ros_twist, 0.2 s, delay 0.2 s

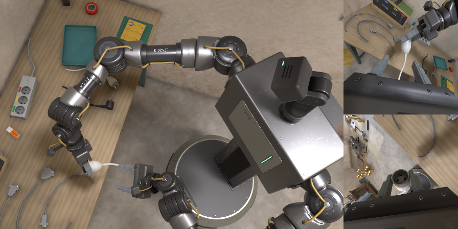R 620 -219 221, 1 54 -84, 10 -84 -54, 43. L 526 -122 272, 56 -58 -59, -52 -80 28, 64. Camera 605 97 1617, -25 -24 -94, -87 48 10

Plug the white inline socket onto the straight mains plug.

right_twist: {linear: {x: 0.007, y: 0.028, z: 0.006}, angular: {x: 0.12, y: 0.04, z: -0.28}}
right_gripper: {position: 0.033}
left_twist: {linear: {x: 0.054, y: -0.058, z: -0.059}, angular: {x: 0.00, y: 0.00, z: 0.00}}
left_gripper: {position: 0.064}
